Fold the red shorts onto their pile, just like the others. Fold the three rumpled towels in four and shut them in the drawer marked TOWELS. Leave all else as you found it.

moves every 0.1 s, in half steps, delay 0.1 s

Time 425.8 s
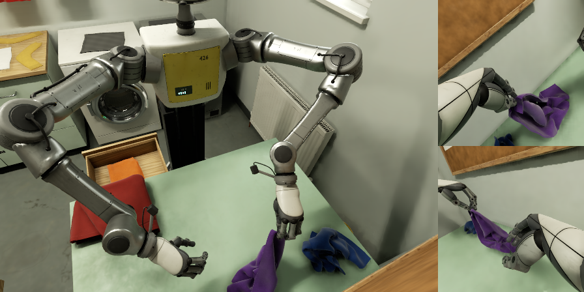C549 R490686311553574540565495424034t515526634i525576635m506576635r489577631e389600354 L553674325504596473487527595000t519448633i526434637m506436632r489439631e598592423

R506492519509504492500 L505440538498506500500t505462476
R506494519508506490500 L507442537498506500500t505462476
R506494519508506490500 L507440537498508500500t505462476
R504494522509506492500 L505442538498508500500t505462476e514462542
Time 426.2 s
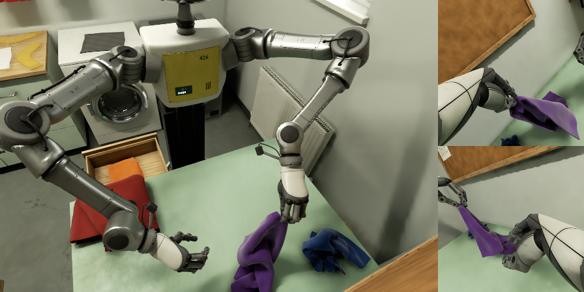C549 R491684315559568543562496421034t515526634i525576635m506576635r489577631e386603355 L554662332502596471492529595000t519448633i526434637m506436632r489439631e603584432

R504494522509504492500 L505440538496508501500t505462476e510460543
R507494523510504490500 L505442538496506501500t505462476e510464543
R507494523510506490500 L507440537498506498500t505462476
R509492523509506492500 L507440533498506498500t505462476
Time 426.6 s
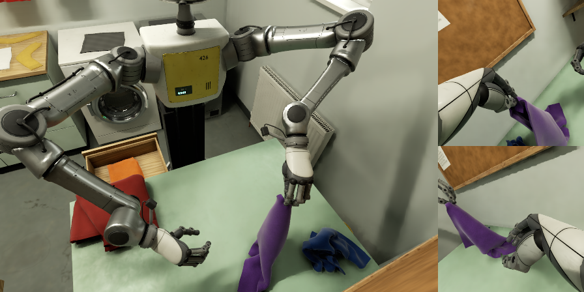C549 R493683319565561545559498419034t515526634i525576635m506576635r489577631e382607356 L555650339501595468497532595000t519448633i526434637m506436632r489439631e606576442

R507492523509506492500 L506438531498508500500t505462476
R509492525508504490500 L504438530498508500500t505462476
R509494525508504490500 L503438528498506500500t505462476
R511492526508504488500 L501436526498506500500t505462476e493460538
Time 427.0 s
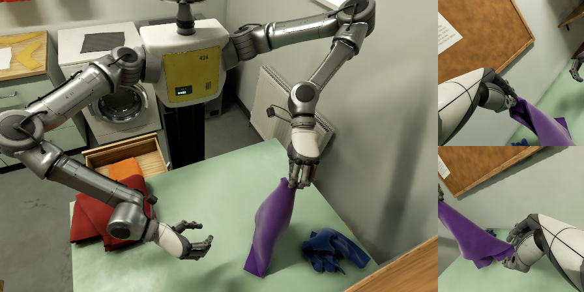C549 R494681323570554547556499417034t515526634i525576635m506576635r489577631e377613358 L556637345499594466502534594000t519448633i526434637m506436632r489439631e608569452

R513492526508504488500 L503434524500506500500t505462476
R516492528508504488500 L500436522t505462476
R516492528508504488500 L500440520500504500500t505462476i495531486
R513494526506504491500 L501448516500504500500t505462476
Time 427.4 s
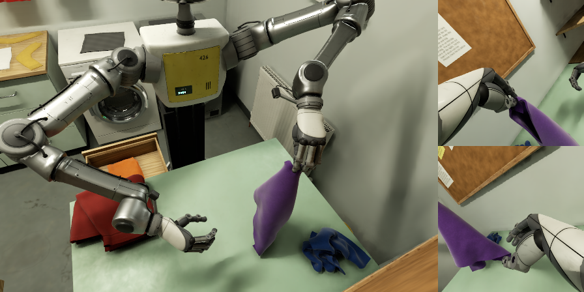C549 R497680328575546547553500415034t515526634i525576635m506576635r489577631e373623361 L557624349498594466505534594000t519448633i526434637m506436632r489439631e607561461

R510494520505502493500 L502458512500504500500t505462476
R507496515 L502472508t505462476
Lt505462476
R503498506500500498500 Lt505462476
